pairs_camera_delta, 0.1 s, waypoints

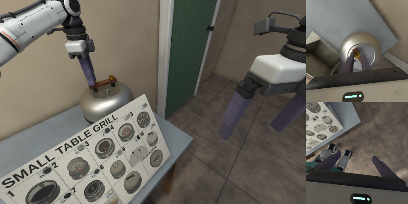R 230 61 299, 0 77 63, 99 -10 12, 128. L -260 -92 552, 0 77 64, -18 -63 76, 23. Base. Camera 550, 0 -77 -63

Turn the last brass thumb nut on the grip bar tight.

R: position x=+0 y=+0 z=+0 rotation rx=-0.2 ry=+0.5 rz=+0.1 | L: position x=+0 y=+1 z=+1 rotation rx=-0.5 ry=+18.6 rz=+15.2 grip=-10 | base forward=+0 left=+0 turn_left=+0.0
